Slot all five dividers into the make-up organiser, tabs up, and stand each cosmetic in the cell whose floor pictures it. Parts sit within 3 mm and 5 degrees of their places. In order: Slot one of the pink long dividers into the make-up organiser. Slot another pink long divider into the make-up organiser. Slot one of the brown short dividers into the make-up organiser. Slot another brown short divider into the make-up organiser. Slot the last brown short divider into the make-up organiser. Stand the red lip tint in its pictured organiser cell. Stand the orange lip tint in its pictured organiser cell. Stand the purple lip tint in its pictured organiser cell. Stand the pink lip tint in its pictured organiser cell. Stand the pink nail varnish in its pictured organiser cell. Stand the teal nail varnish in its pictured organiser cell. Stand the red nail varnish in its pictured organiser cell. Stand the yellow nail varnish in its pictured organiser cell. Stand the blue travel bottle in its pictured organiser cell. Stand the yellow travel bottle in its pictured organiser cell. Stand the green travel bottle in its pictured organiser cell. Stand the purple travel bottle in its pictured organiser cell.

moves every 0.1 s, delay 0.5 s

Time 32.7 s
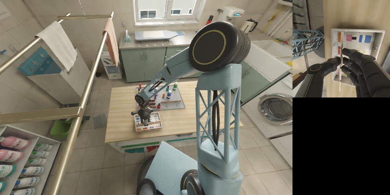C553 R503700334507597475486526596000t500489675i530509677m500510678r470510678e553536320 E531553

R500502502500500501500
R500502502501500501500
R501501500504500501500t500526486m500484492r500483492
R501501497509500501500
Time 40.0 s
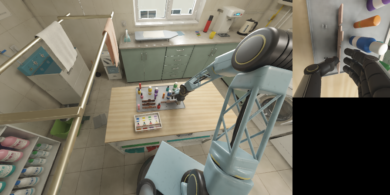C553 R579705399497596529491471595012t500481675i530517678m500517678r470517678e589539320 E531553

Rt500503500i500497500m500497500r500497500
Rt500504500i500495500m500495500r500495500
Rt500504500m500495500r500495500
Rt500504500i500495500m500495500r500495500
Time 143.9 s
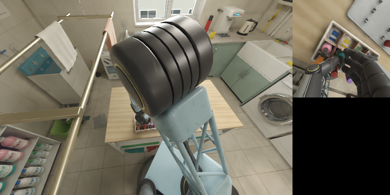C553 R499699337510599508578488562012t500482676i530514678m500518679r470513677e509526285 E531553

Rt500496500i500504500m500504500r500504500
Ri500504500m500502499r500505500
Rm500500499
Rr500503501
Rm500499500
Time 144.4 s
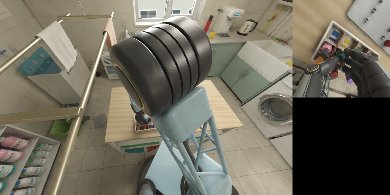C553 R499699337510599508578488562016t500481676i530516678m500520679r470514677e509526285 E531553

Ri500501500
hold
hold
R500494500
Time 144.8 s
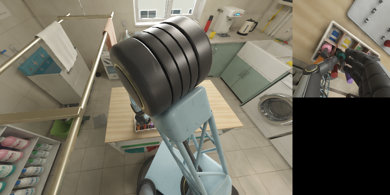C553 R499699337510599508578488562022t500477676i530520678m500522678r470519677e509526285 E531553

R500486500t500498500i500501500m500501500r500502500
R501474501
R504465504i500501500
R514464516
R525470529499500500500e525489498
R536480543e521497513
R542488551499500501500e520503523
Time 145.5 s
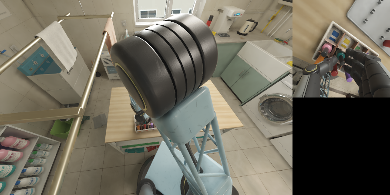C553 R499697337509599508578488562021t500477676i530521678m500521678r470521678e510524283 E531553

R546495554499500501500
R546500554499500501500
R543504551
R539508546500500501500
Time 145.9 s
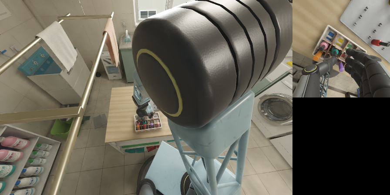C553 R502685342509599508578488562024t500475676i530522678m500522678r470522678e519518279 E531553

R530514535
R522518525
R511518513
R504515505
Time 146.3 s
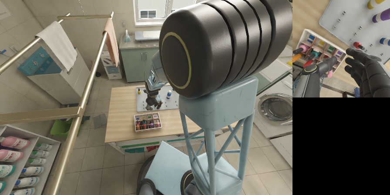C553 R519680362508600506578490562024t500475676i530522678m500522678r470523678e527520290 E531553

R500509500
hold
hold
hold
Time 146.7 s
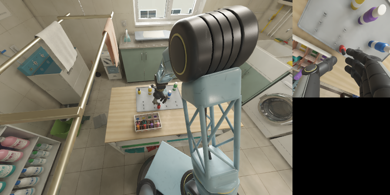C553 R534685380507600505578492563024t500475676i530522678m500522678r470523678e533526303 E531553

hold
R500506501
R500512502
R500520502
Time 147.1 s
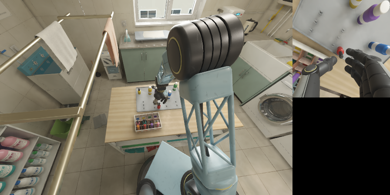C553 R535690381507600505578492562024t500475676i530522678m500522678r470523678e533529306 E531553

R500522501t500503500i500499500m500498500r500498500
R500519500t500506500i500496500m500495500r500495500
R500512500m500495500r500495500
R500505500t500506500i500495500m500495500r500495500
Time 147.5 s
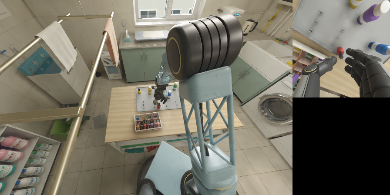C553 R535691381507600506578491562024t500475676i530522678m500522678r470523678e532529307 E531553

Rt500505500i500495500m500495500r500495500
Rt500501500i500495500m500499500
Rt500503499i500501500m500498499r500499500
Rt500504498i500501500r500500499
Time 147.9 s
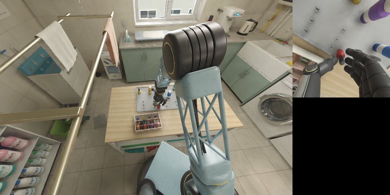C553 R535698382507600505578491562020t500477676i530521678m500520678r470521678e531534312 E531553

Rt500506498i500500499m500495499r500499499
hold
R500497499i500499500
R500492499t500504499
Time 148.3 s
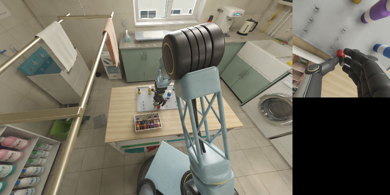C553 R535700382507600506578491562013t500481677i530515678m500518679r470515678e531534313 E531553

R500480500
R500467500
R498458496
R494456488
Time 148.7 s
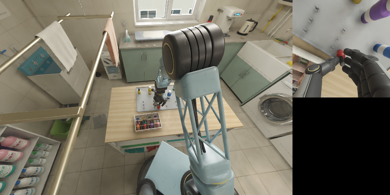C553 R535700382507600506578491562012t500483676i530515677m500518679r470514677e531534313 E531553

R487461474
R478471457500500499500
R471483444
R467493438500500499500
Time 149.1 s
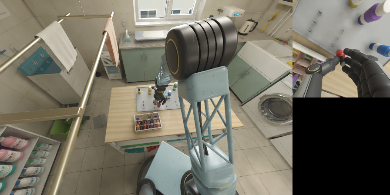C553 R535690382507600506578491562012t500483676i530515678m500518679r470514677e532530308 E531553

R469501440
R472507446500500499500
R478514457
R484520470
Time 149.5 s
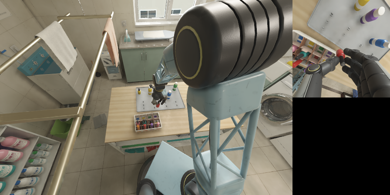C553 R528676369507600506578490562012t500483676i530515678m500518679r470514677e533520293 E531553

R492521484
R497517494
R499510499
hold
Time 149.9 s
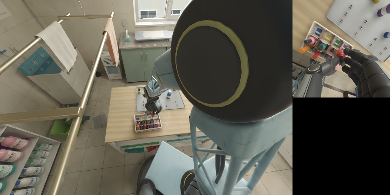C553 R516677346508599508577489562012t500483676i530515678m500518679r470514677e529514277 E531553

Rt500503499m500493497
hold
hold
hold
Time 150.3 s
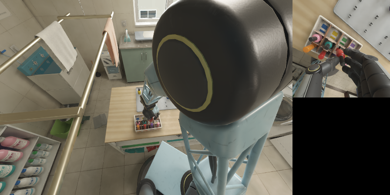C553 R513685340509599507577489562012t500483676i530515678m500518679r470514677e524516278 E531553

hold
hold
R500504499
R500510498
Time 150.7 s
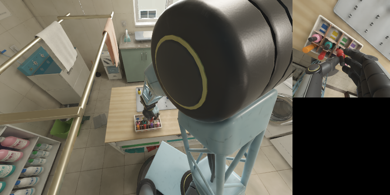C553 R513685340508599507577489562012t500483676i530515678m500518679r470514677e523516279 E531553

R500518499
R500523500
R500524500
R500521499
R500515499
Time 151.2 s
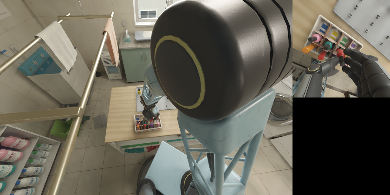C553 R513686340508599507577489562012t500483676i530515678m500518679r470514677e523516279 E531553

R500509499
R500505500
R500503500t500503499m500496499
Rt500501500m500499500
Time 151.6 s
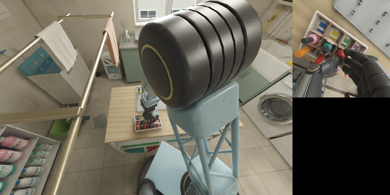C553 R513695340509599507578489562012t500483676i530515678m500518679r470514677e519521285 E531553

Rt500499500m500501500
Ri500501500r500501500
Rt500498500i500502500r500502500
Rm500501500
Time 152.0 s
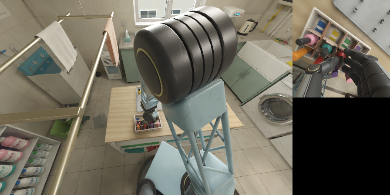C553 R513699340509599507577489562012t500483676i530515678m500518679r470514677e517524289 E531553

R501500500t500496500i500504500m500503500r500504500
Rt500495499i500505500m500504499r500505500
Rm500502499
Rm500499500
Rm500499500
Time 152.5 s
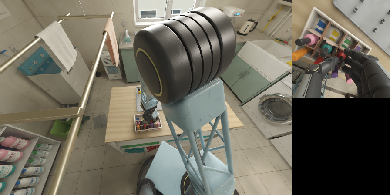C553 R513699340509599507577489562015t500482676i530516678m500520679r470515677e517524289 E531553

Rm500499500r500501501
hold
hold
R500495500t500498501
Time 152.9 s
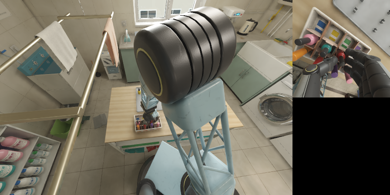C553 R513699340508599507577489562021t500478676i530520678m500523678r470519677e517524289 E531553

R500487500t500497501i500501500m500501500r500502500
R500476500
R499468503t500499500
R495465515
R490469530
R484478547499501500500
R481486559
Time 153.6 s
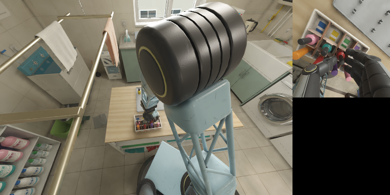C553 R513697340508599507578489562023t500476676i530521678m500522678r470521678e518522287 E531553

R479492566
R478497567
R478499567
R478500567
